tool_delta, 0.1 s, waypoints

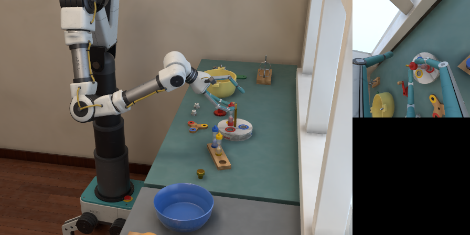R 205 786 1594, 74 64 19, -62 77 -16, 53, tips 0 -63 199, 16 8 200, -16 8 200. Base. Camera 927, 0 47 88, 100 1 0

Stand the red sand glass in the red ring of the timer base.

R499512510499500500486t500500500i493498498m506498498 B500500500
